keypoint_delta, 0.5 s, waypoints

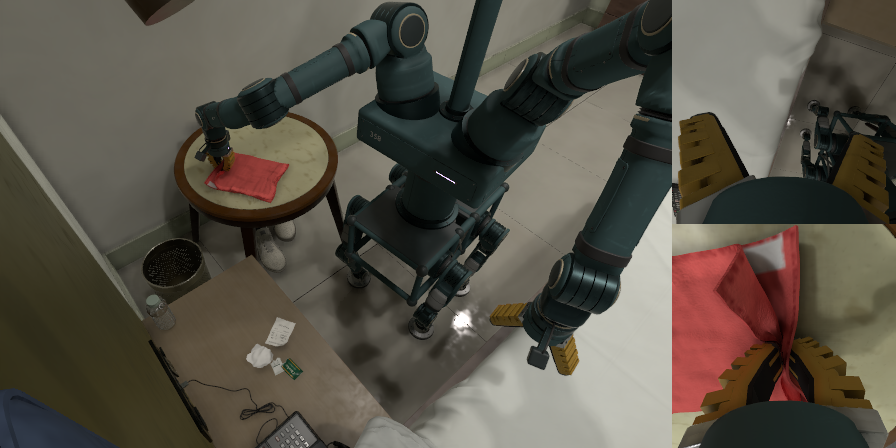R -354 932 1024, 0 100 0, -96 0 27, 5. L 350 674 299, 0 100 0, -72 0 69, 87. Camera 1455, 2 77 64, 100 -2 0

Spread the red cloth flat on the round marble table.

R500504500534500489465499509 L500500500497500503504500497
